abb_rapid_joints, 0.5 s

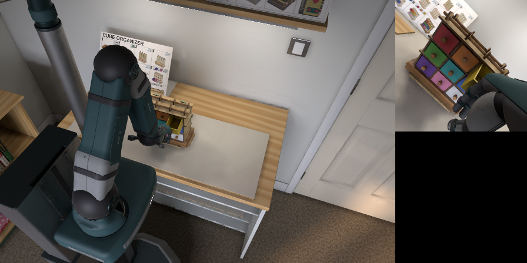R joints -89 30 142 -32 -2, 56 412 149, 2 5 -100, 0 100 5, 13, tips 15 33 124, 21 61 126, 4 60 125. Torso joints 758. Base. Camera 409 -250 1108, -19 62 -76, 94 33 3
MoveAbsJ [-88.6,29.8,142.3,-32.2,-1.6], vmax, fine, tool0;
g_MoveTo 12.7;
Set_thumb [15.0,33.0,124.2];
Set_index [20.8,61.0,125.7];
Set_middle [3.9,60.5,125.3];
Set_torso [757.5];
Set_base [0.0,0.0,0.0];

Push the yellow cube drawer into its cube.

MoveAbsJ [-88.8,30.9,140.3,-37.7,-1.1], vmax, fine, tool0;
Set_thumb [14.8,33.3,124.4];
Set_index [20.8,60.9,125.8];
Set_middle [3.9,60.6,125.4];
